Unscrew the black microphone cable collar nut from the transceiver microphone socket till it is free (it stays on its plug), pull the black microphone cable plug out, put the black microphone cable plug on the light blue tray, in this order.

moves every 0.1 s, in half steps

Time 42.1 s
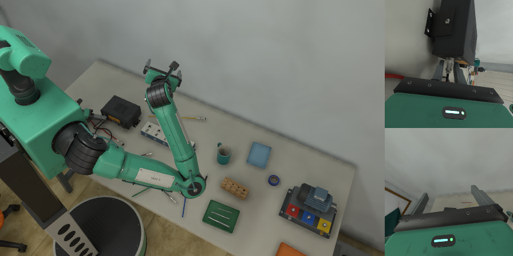C554 R477716480501531595593535487110e502779389 L377886545588546514548416475025e266800506

L500502497508500519500
L501504498524500547500
L498502503537498567500e514442612
L492502504539498576500e538452614
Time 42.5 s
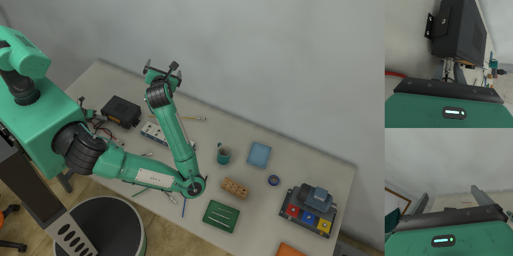C554 R477716480501531595593535487110e502780389 L377887545572565523568437464025e266793519

L488504503540498582500
L487502500542500586500
L487500500543502587500
L489500501545500591500
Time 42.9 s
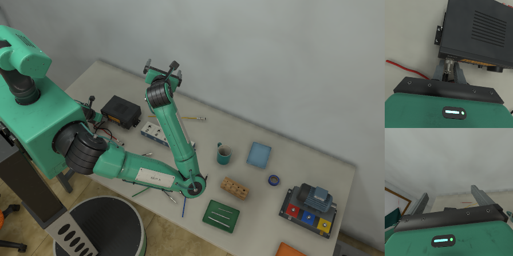C554 R477716480501531595593535487110e503779389 L375887547526584547589499454025e281794531

L492498504547500595500
L493496502547498593500
L494494501545498589500
L496494499536498571500
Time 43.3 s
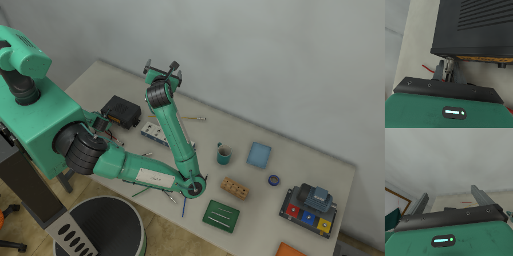C554 R478716480501531595593535487110e503779389 L373886548475563573566566465025e307808527

L498494499526500551485
L497498498515500527500
L498500499
hold
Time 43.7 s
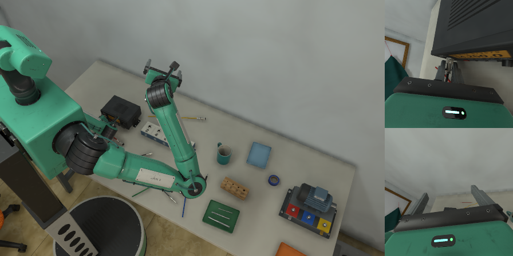C554 R477716480501531595593535487110e503779389 L373885548462546580548584475017e317812524

L501502498497500498500
L502504497487500477500
L504506495474500452500
L505508494464500429500
